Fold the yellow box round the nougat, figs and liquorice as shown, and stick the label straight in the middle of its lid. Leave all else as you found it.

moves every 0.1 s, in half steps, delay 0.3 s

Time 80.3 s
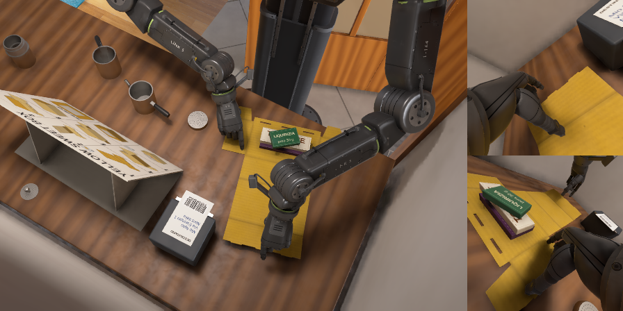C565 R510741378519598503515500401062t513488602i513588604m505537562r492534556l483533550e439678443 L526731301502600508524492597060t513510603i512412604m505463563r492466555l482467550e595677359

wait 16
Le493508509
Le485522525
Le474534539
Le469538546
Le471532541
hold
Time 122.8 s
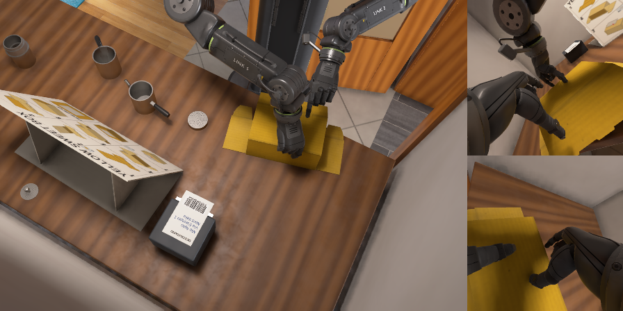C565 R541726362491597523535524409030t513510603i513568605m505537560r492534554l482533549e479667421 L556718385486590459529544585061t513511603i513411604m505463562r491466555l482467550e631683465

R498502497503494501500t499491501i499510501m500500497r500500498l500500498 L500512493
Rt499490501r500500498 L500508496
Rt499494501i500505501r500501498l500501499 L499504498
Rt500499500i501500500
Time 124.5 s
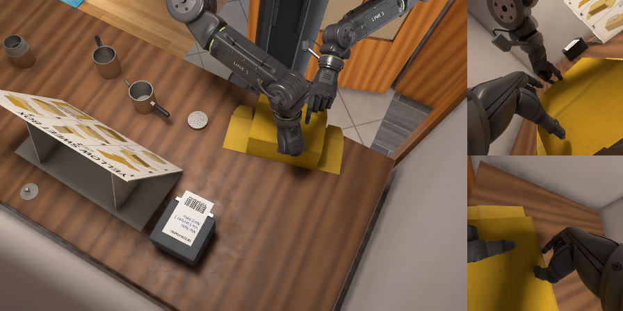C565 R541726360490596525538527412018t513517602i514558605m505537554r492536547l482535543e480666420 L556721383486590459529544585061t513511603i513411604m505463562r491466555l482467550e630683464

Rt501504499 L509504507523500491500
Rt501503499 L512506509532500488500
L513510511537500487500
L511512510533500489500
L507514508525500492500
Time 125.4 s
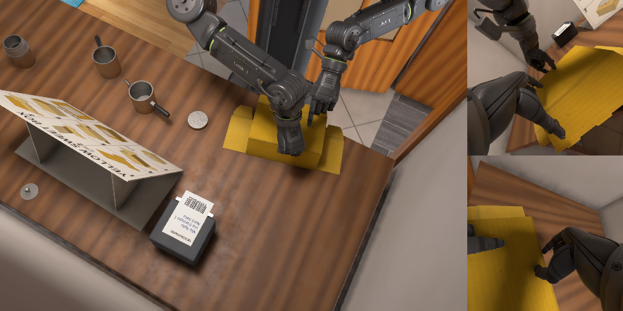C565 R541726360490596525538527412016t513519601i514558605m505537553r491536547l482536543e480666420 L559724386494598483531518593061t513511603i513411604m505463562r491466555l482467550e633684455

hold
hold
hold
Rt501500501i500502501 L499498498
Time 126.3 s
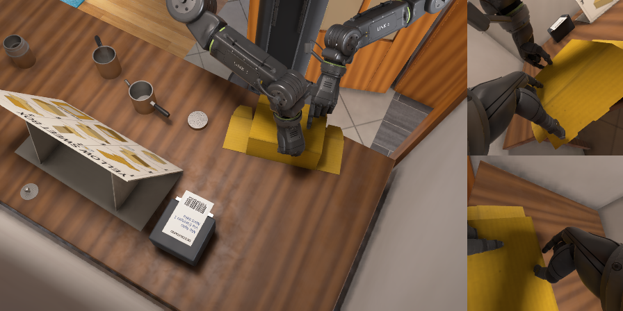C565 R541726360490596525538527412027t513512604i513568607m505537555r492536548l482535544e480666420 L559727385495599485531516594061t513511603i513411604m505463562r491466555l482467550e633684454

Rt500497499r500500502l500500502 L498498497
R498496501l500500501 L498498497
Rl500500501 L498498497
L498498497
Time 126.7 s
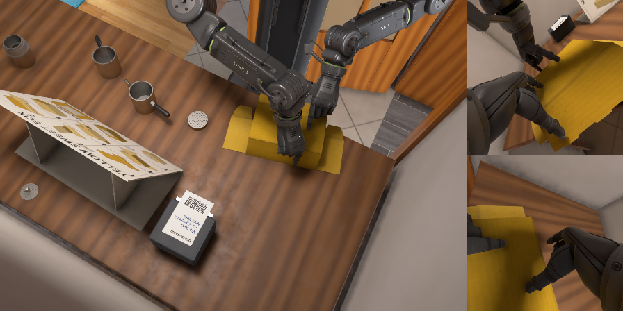C565 R541726360490596524538527412061t513489603i513588604m505537562r492534555l482533548e480666420 L559726384495599485531516594061t513511603i513411604m505463562r491466555l482467550e632684453

R499498503 L498498497
R499496503 L498498497
L498498497i500501500
L498498497
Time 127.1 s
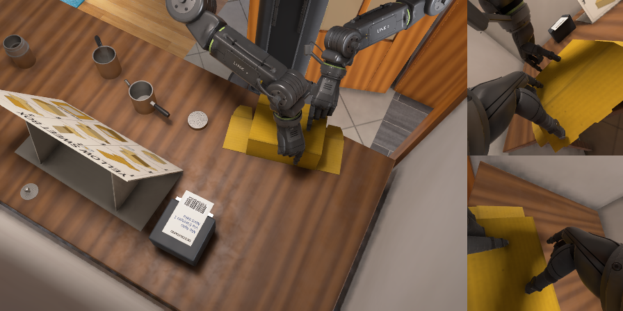C565 R541726360490596524538527412061t513490603i513589604m505537562r492534555l482533550e480666420 L559726383495599485531516594061t513511603i513411604m505463562r491466555l482467550e632685453

L498498497
L496498498e503500486
L496498498e503500486
Le502500492
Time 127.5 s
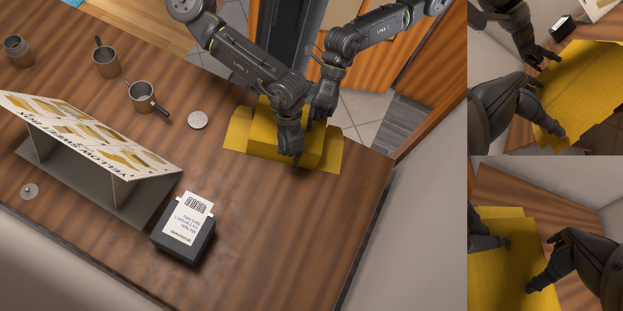C565 R541725360490596524538527412061t513490603i513589604m505537562r492534555l482533550e480666420 L558726383495599485531516594060t513511603i513412604m505463562r491466555l482467550e632685452

hold
hold
R499498503
hold
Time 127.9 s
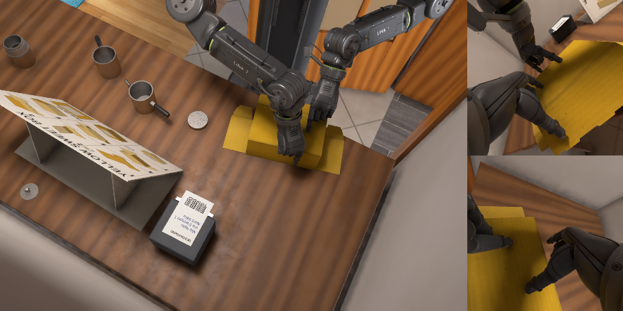C565 R541725360490596524538527412061t513490603i513589604m505537562r492534555l482533550e480666420 L558726382495599485531516594060t513511603i513412604m505463562r491466555l482467550e632685450

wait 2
Li500502500
Li500503501
Li500504501
Li500505502
Li500505502
Li500504501
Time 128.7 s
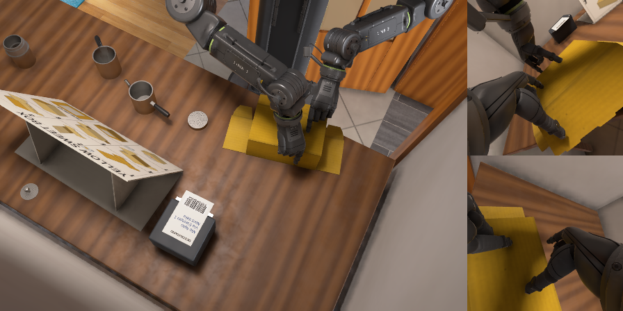C565 R541725360490596525538527412061t513490603i513589604m505537562r492534555l482533550e480666420 L558726382495599485531516594059t513511603i513414604m505463562r491466555l482467550e632685450

Li500502500
Li500500499
Li500499500
Li500501501
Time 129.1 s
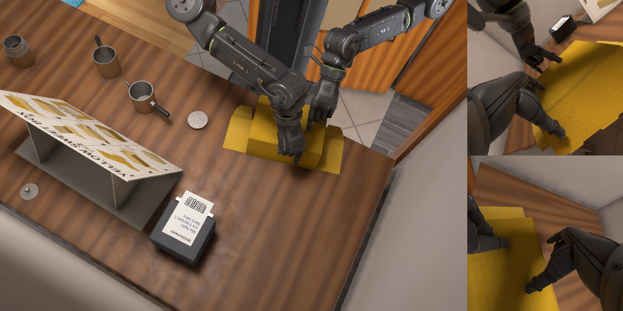C565 R541725360490596524538527412061t513490603i513589604m505537562r492534555l482533550e480666420 L558726382495599485531516594057t513511603i513419606m505463562r491466555l482467550e632685450

hold
Li501500499
Li501498499
R499498505497502499500 Li500496498
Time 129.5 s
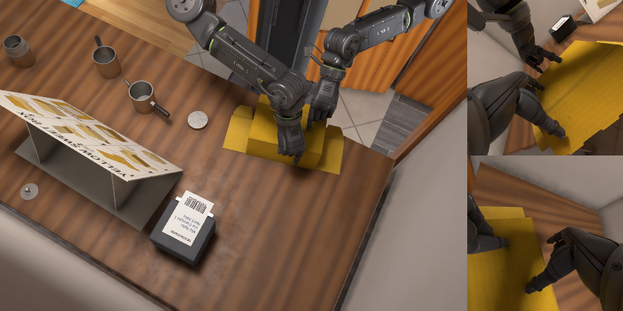C565 R541725360490596524538527412061t513490603i513589604m505537562r492534555l482533550e480666420 L558726382495599485531516594057t513511603i513418606m505463562r491466555l482467550e632685450

R500498512495508499500 Li500494498
R500500516492512498500 Li500493497
R502500520491514496500 Li500492497
R502500515492512498500 Li500492497
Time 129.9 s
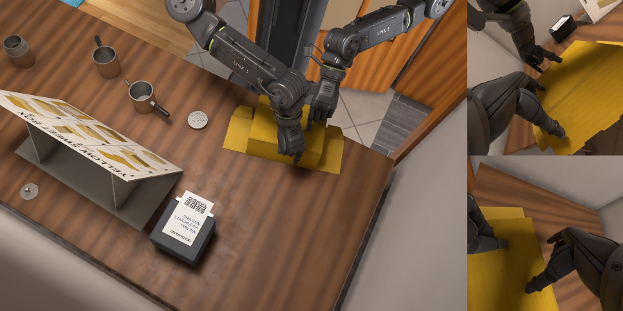C565 R541725361490597523537525411061t513490603i513589604m505537562r492534555l482533550e479666420 L558726382495599485531516594057t513511603i513418606m505463562r491466555l482467550e632685450

R502500511 Li500492497
L499496503i500493497
L499488503498500501500
L499484505495500503500i500495498
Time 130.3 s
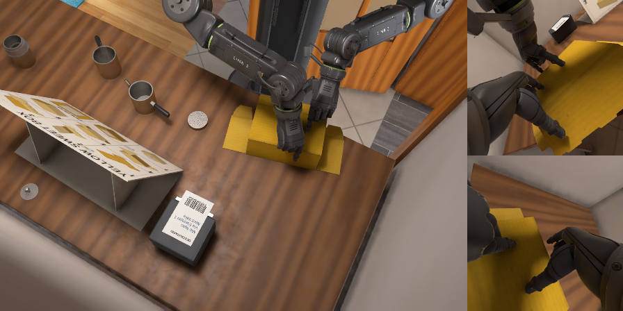C565 R541725363493598520531521407061t513490603i513589604m505537562r492534555l482533550e478669422 L558726382495599485531516594060t513511603i513413604m505463562r491466555l482467550e632685450

L499484510489500504500i499495498
L497486514481500507500i500499500
L495488519473500509500i500502501
L493492523467500511500
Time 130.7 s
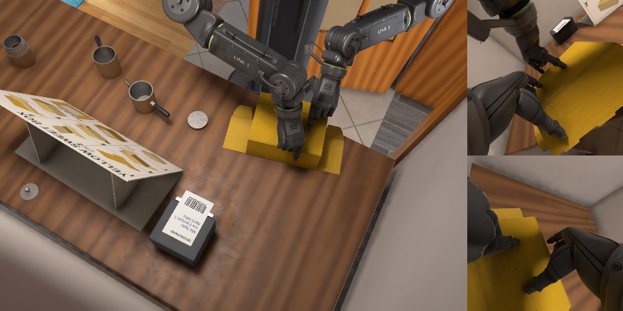C565 R541725363493598520531521407061t513489603i513589604m505537562r492534555l482533550e478669422 L558724382494598482531519593062t513511603i513409603m505463562r491466555l482467550e633684452

L492494526465500512500
L493496520471500510500
hold
L497500507
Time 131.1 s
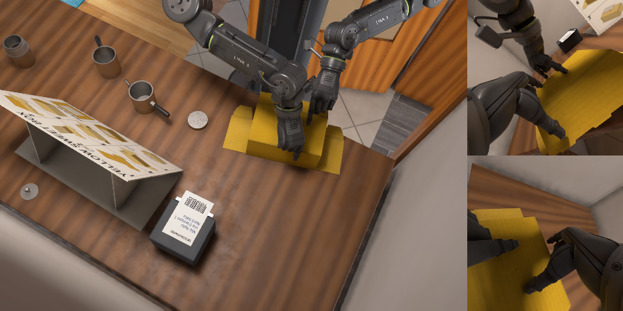C565 R541725363493598520531521407061t513489603i513589604m505537562r492534555l482533550e478669422 L557722385488593465529537588061t513511603i513410604m505463562r491466555l482467550e632683462

hold
hold
hold
L499504498497502499500
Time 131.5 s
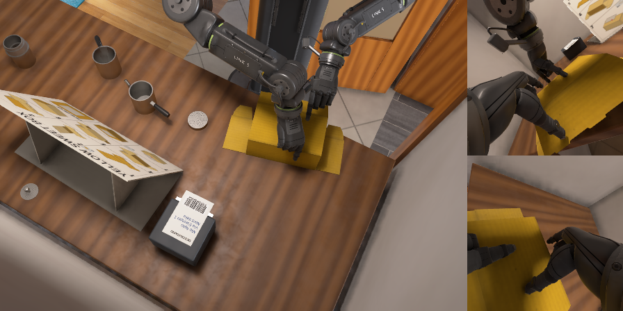C565 R541725363493598520531521407061t513489603i513589604m505537562r492534555l482533550e478669422 L557722386486590459528544586061t513511603i513411604m505463562r491466555l482467550e630682467

Rt500501499 L499510494496502500500
L497512488494500501500
L496514486492500502500
Rt500503501 L495512484489500504500
Rt501504502 L495512484487500505500
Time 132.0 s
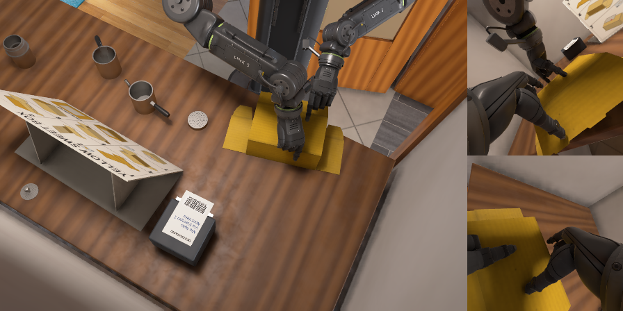C565 R541725363493598519531521407061t513490603i513589604m505537562r492534555l482533550e478669422 L556723385486589458529545585061t513511603i513411604m505463562r491466555l482467550e630683467

Rt501504502 L495510484486500504500
L495510484486500504500
Rt501501500 L494510483486500504500
L495510484487500505500
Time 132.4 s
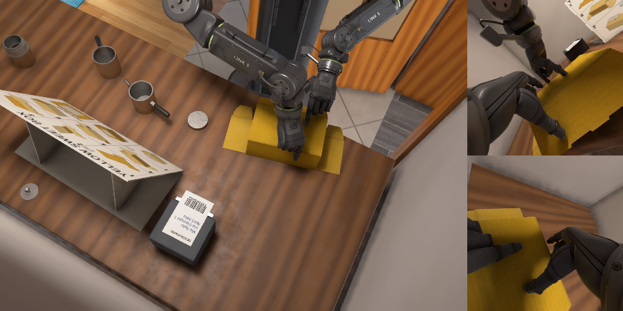C565 R541725363493598519531521407059t513492603i513589604m505537562r492534555l482533550e478669422 L556725382483586452528551582061t513511603i513411604m505463562r491466555l482467550e626684469

Rt500498500 L496506489490500503500t499498500
Rt499496500
hold
Lt500499501
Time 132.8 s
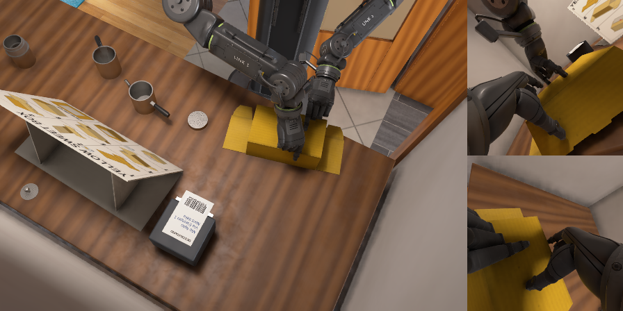C565 R541725363493598519531521407057t514493604i513589604m505537562r492534555l482533550e478669422 L555727378481582445526558577062t513512603i513411604m505463562r491466555l482467550e621686472

Lt501498501
hold
L500498500498500501500t500499500
L498496497494500501500t500499500e494504501
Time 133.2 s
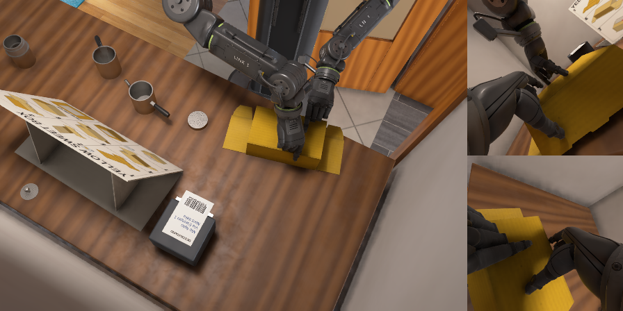C565 R541725363493598519531521407061t513490603i513589604m505537562r492534555l482533550e478669422 L555727378481581444526559577061t512511603i513411604m505463562r491466555l482467550e620686472

L498496492492500502500e489504502
L497496490490500503500e485506502
L496496489490500503500
L497496490492500502500
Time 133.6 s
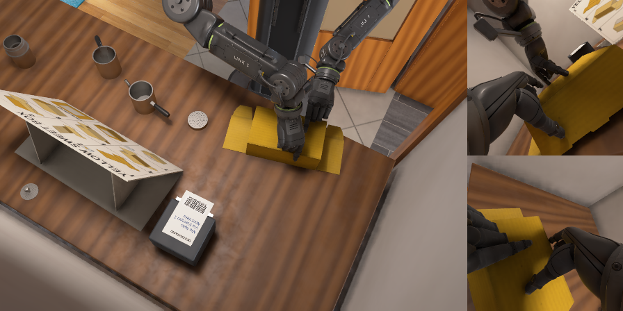C565 R541725363493598519531521407061t513490603i513589604m505537562r492534555l482533550e478669422 L555727377481580443526560576061t512511603i513411604m505463562r491466555l482467550e620686472

L496496493494500501500
Lt501498500
hold
Lt501497500
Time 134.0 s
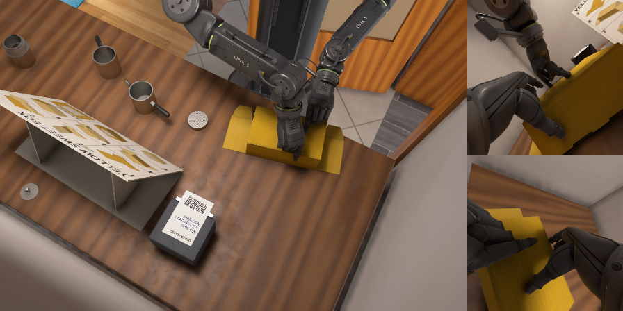C565 R541725363493598519531521407061t513490603i513589604m505537562r492534555l482533550e478669422 L554726375479577439524564573061t513511603i513411604m505463562r491466555l482467550e617687472

Ri500499500 Lt500497500
hold
hold
Lt500498501
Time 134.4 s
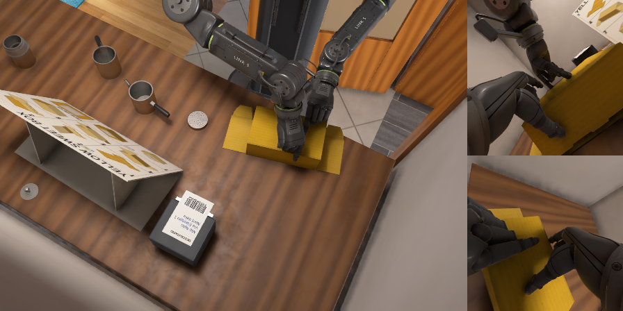C565 R541725363493598520531521407061t512490603i513589604m505537562r492534555l482533550e478669422 L554726375479576438525565572059t513509603i513411604m505463562r491466555l482467550e617687472

hold
Rt501499499
hold
Rt503499500
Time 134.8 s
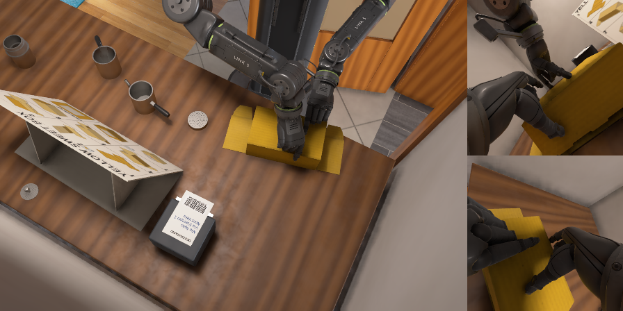C565 R541725363493598520531521407060t512490603i513589604m505537562r492534555l482533550e478669422 L554726375479576438525565572059t513509603i513411604m505463562r491466555l482467550e617687472

L500500500
Rt500501500
Rt498501500
hold
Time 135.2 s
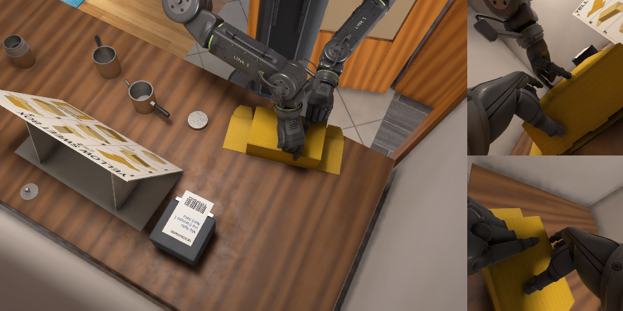C565 R541725363493598519531521407062t515488603i513589604m505537562r492534555l482533550e478669422 L554726375479576438525565572059t513508603i513411604m505463562r491466555l482467550e617687472

Rt500501500 Lt499498500
Rt502500500
hold
Ri501498500
Rt500500501i501497501
Rt499501500i501496501
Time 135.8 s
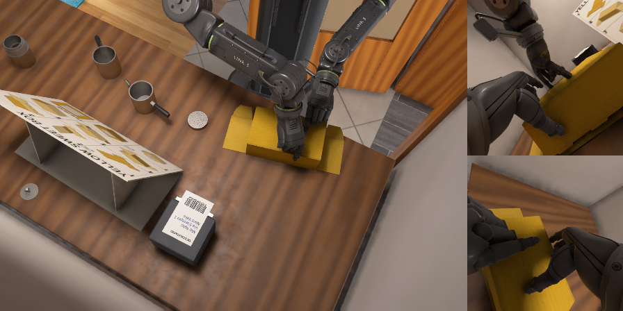C565 R541725363493598519531521407062t514489603i513589603m505537562r492534555l482533550e478669422 L554726375479576438525565572058t513507603i513411604m505463562r491466555l482467550e617687472

Rt498501500i500495502
Ri500494502
Rt498502500i500493502
Ri501492502
hold
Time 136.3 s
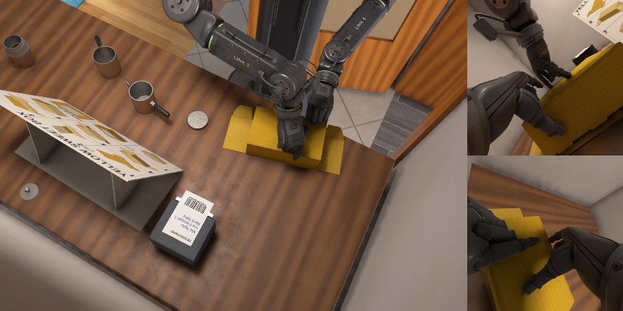C565 R541725363493598519531521407061t513489603i513587604m505537562r492534555l482533550e478669422 L554726375479576438524565572058t513507603i513411604m505463562r491466555l482467550e617687472

Rt500500501i501493502
hold
hold
Rt501500500
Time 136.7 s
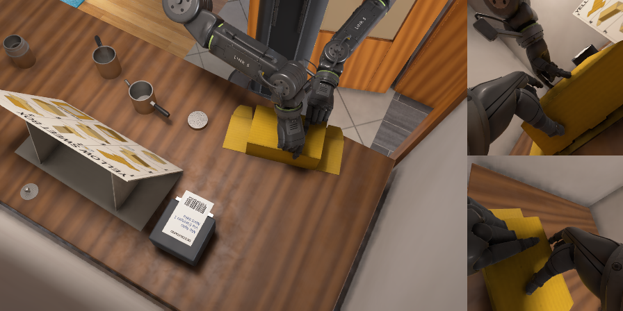C565 R541725363493598519531521407058t512490603i513583605m505537562r492534555l482533550e478669422 L554726375479576438524565572058t513507603i513411604m505463562r491466555l482467550e617687472

Rt501501500i500495501
hold
Rt501501500i500496500
Rt502501500i500497500
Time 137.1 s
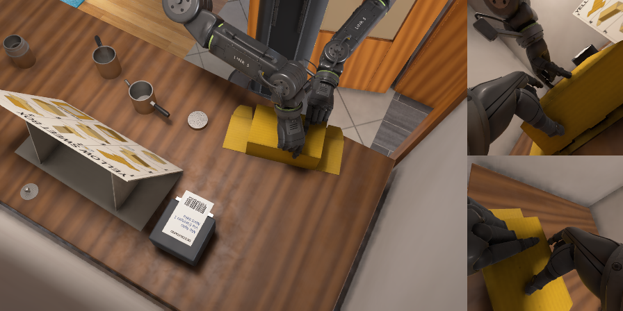C565 R541725363493598519531521407058t513489603i513582606m505537562r492534555l482533550e478669422 L554726375479576438524565572058t513507603i513411604m505463562r491466555l482467550e617687472

hold
Rt502500500
hold
Rt500500501i500496501
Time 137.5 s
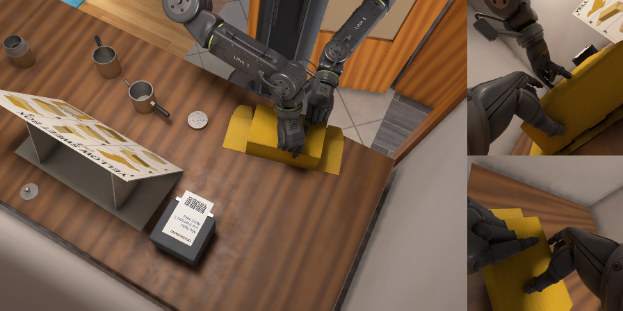C565 R541725363493598519531521407057t514490603i513582605m505537562r492534555l482533550e478669422 L554726375479576438524565572058t513507603i513411604m505463562r491466555l482467550e617687472

hold
Rt499501500i500495501
Rt498501500
Lt498499500
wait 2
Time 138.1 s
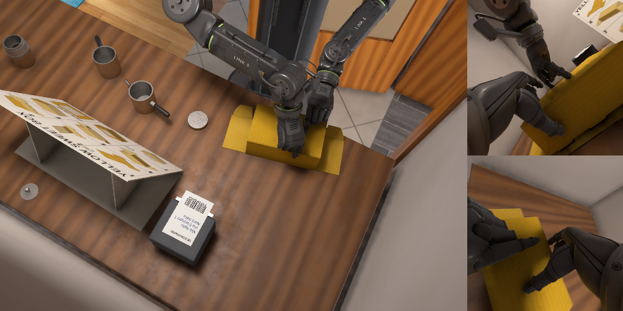C565 R541725363493598519531521407057t513490603i513581606m505537562r492534555l482533550e478669422 L554726375479576438524565572058t513507603i513411604m505463562r491466555l482467550e617687472

Ri501495501
Lt499499500
Rt500501500
Rt500502500
hold
Rt500502500
Rt500502500
Rt501503500
Rt502503501
hold
Rt502502501
Rt502502500i500495501
Rt502500499
hold
Rt502500500
Rt503501501
Rt502501501i501496501
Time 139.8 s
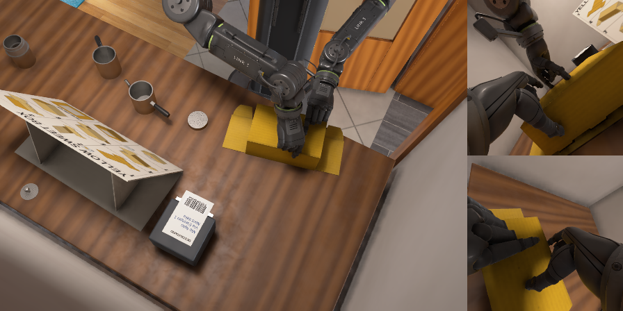C565 R541725363493598519531521407053t515493603i513580606m505537562r492534555l482533550e478669422 L554726375479576438524565572058t513508603i513411604m505463562r491466555l482467550e617687472

hold
Rt500501500
Rt500500499i501497500
hold
Rt500501500i500498500
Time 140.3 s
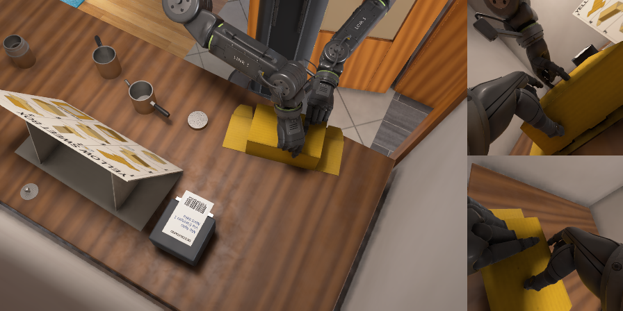C565 R541725363493598519531521407052t517494603i513580606m505537562r492534555l482533550e478669422 L554726375479576438524565572058t513508603i513411604m505463562r491466555l482467550e617687472

Rt501500500
Rt501500500
Rt502500500
Rt500501500
R499500503499500498500t502500500i501497501
Rt501500500 L499502503t500499500
R499500503497500499500
R500502504497500499500 L500504500
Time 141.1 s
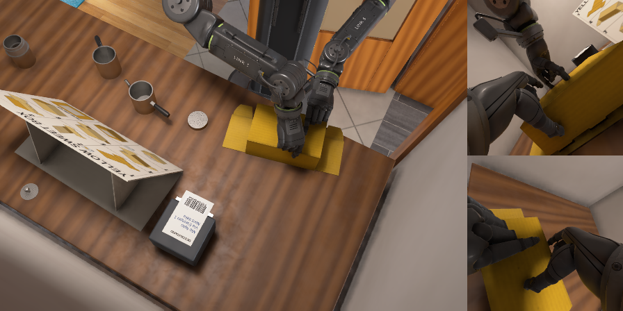C565 R541725363493598520531521407053t517493603i513581606m505537562r492534555l482533550e478669422 L554726375479576438524565572058t513508603i513411604m505463562r491466555l482467550e617687472

R500502504497500499500 L500504500
R500502504496500498500 L500506500
R500502504i500498500 L499506503
R500502504497500499500 L499504503
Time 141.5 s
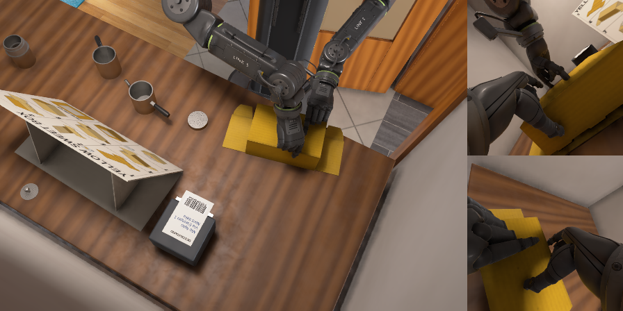C565 R541726363494598518531519407053t517493603i513580606m505537562r492534555l482533550e477669423 L554727375479576438525565572058t513508603i513411604m505463562r491466555l482467550e617688472

R500502504 L499504503
L500502500
hold
hold
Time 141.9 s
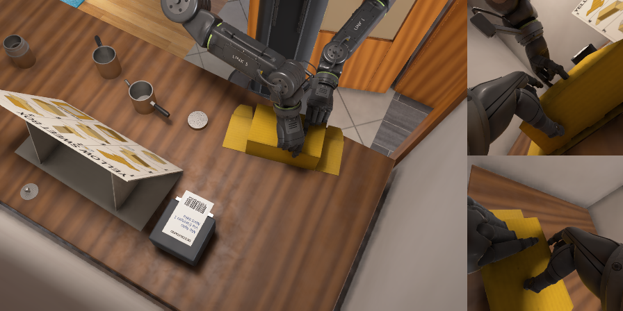C565 R542726364494598517531518406053t517492603i513580606m505537562r492534555l482533550e477670423 L554728375479576438524565572058t513508603i513411604m505463562r491466555l482467550e617688472

Lt499499500
hold
hold
L498498501498500501500
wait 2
Ri500498501
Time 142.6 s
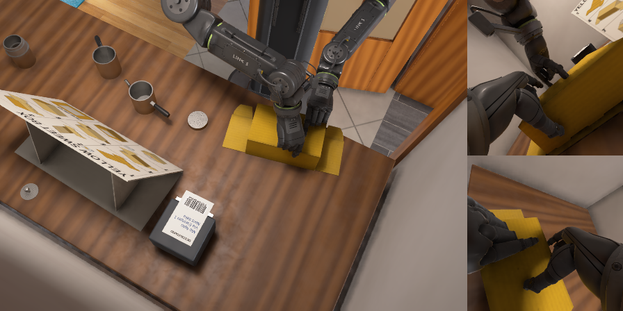C565 R542726364494598517531518407054t517492603i513580606m505537562r492534555l482533550e477670423 L554728375479576438524565572058t513508603i513411604m505463562r491466555l482467550e617688472

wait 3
Ri501499500
Ri501500500
Lt500499500
Ri501501500
hold
hold
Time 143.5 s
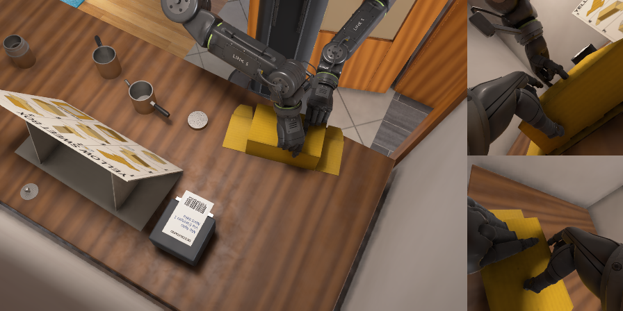C565 R542726364494598517531518407054t517492603i514582606m505537562r492534555l482533550e477670423 L554728375479576438524565572058t513508602i513411604m505463562r491466555l482467550e617688472

Ri500501499
hold
Ri499501499
Ri499505499
Rt500501500i499506499
Ri500505499
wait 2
